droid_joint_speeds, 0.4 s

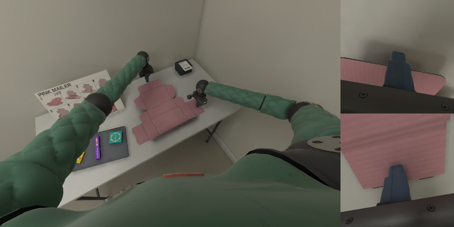R joints 32 51 -61 95 54 -74 -66, 674 -363 15, 0 -1 -100, 96 27 0, 0. L joints 55 0 -55 39 43 -81 47, 964 -26 74, 0 0 -100, 27 -96 0, 0. Torso joints 916. Base. Camera 130 -20 880, 51 -12 -85, -23 -97 0

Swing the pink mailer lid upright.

[0.00, 0.00, 0.00, 0.00, 0.00, 0.00, 0.00, 1.00, -0.01, -0.04, 0.00, -0.11, -0.01, 0.07, -0.04, 1.00, 0.000, 0.000, 0.000, 0.000]
